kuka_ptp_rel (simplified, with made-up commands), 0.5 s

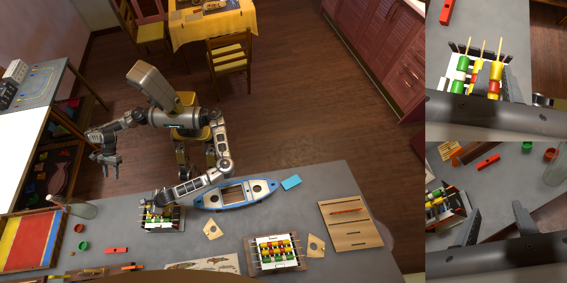R joints 74 65 -39 134 -111 103 60, 421 -270 285, 68 -6 -73, -8 -100 0, 50. L joints 90 22 -86 80 -71 54 -29, 526 -64 185, 11 -69 -71, -99 -16 0, 19. Torso joints 405. Base. Camera 725 452 1226, -49 -20 -85, -15 98 -15

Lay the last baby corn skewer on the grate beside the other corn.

R: PTP_REL {A1 -0.06, A2 0.08, A3 0.03, A4 0.00, A5 0.01, A6 -0.08, A7 -0.04}
L: PTP_REL {A1 -3.48, A2 -1.50, A3 -1.46, A4 -1.22, A5 -2.07, A6 -3.12, A7 -1.16}
L: GRIP(17.5)
